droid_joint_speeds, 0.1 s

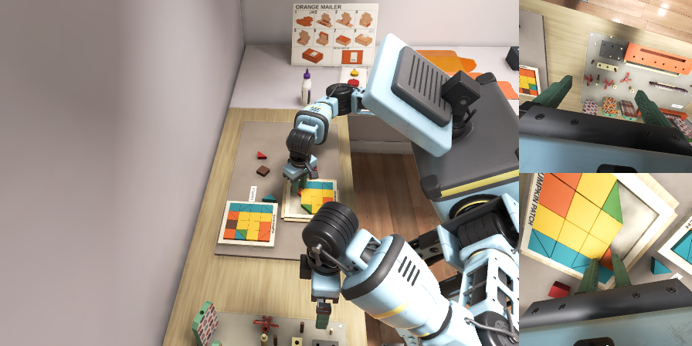R joints 108 29 -79 100 80 -96 115, 505 -106 848, 0 1 -100, 71 70 1, 24. L joints 161 66 -100 93 108 -116 30, 451 435 1124, 0 0 -100, 0 100 0, 110. Torso joints 358. Base. Camera 502 810 1831, 11 -70 -70, -99 -11 -4

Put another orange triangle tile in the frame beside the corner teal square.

[0.00, -0.01, 0.00, -0.01, 0.00, 0.00, 0.00, 0.65, 0.00, 0.00, 0.00, 0.00, 0.00, 0.00, 0.00, 0.00, 0.000, 0.000, 0.000, 0.00]
